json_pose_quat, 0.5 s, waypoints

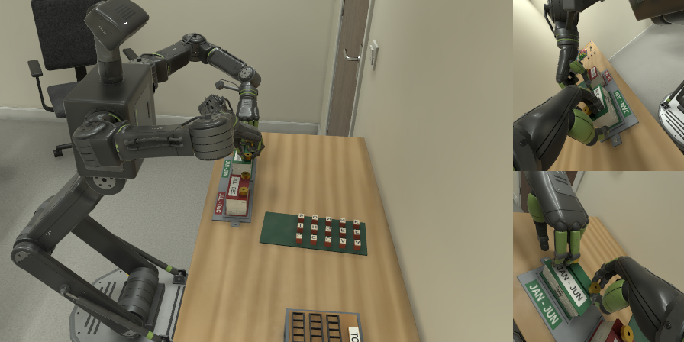R 403 53 89, 6 4 -100, 90 42 7, 15, tips 14 31 123, 24 63 125, 5 59 123, -10 40 61, -21 40 55. L 373 169 75, 0 -27 -96, -1 96 -27, 33, tips 16 -23 124, 24 -70 125, 6 -71 125, -10 -40 66, -22 -39 60. Base. Camera 469 -1238 880, -2 84 -55, 100 5 3
{"right": {"position": [0.403, 0.053, 0.089], "rotation": [0.017, 0.536, 0.844, 0.032], "gripper": 0.015, "thumb": [0.014, 0.031, 0.123], "index": [0.024, 0.063, 0.125], "middle": [0.005, 0.059, 0.123], "ring": [-0.010, 0.040, 0.061], "little": [-0.021, 0.040, 0.055]}, "left": {"position": [0.373, 0.169, 0.075], "rotation": [0.000, -0.005, 0.990, -0.139], "gripper": 0.033, "thumb": [0.016, -0.023, 0.124], "index": [0.024, -0.070, 0.125], "middle": [0.006, -0.071, 0.125], "ring": [-0.010, -0.040, 0.066], "little": [-0.022, -0.039, 0.060]}, "base": [0.000, 0.000, 0.000]}

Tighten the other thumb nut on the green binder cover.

{"right": {"position": [0.403, 0.054, 0.088], "rotation": [0.022, 0.732, 0.681, 0.027], "gripper": 0.000, "thumb": [0.021, 0.061, 0.111], "index": [0.022, 0.047, 0.120], "middle": [0.005, 0.050, 0.119], "ring": [-0.010, 0.041, 0.057], "little": [-0.021, 0.041, 0.052]}, "left": {"position": [0.372, 0.170, 0.068], "rotation": [-0.005, -0.005, 0.992, -0.129], "gripper": 0.034, "index": [0.024, -0.071, 0.125], "middle": [0.007, -0.072, 0.127], "ring": [-0.010, -0.040, 0.065], "little": [-0.021, -0.039, 0.060]}}
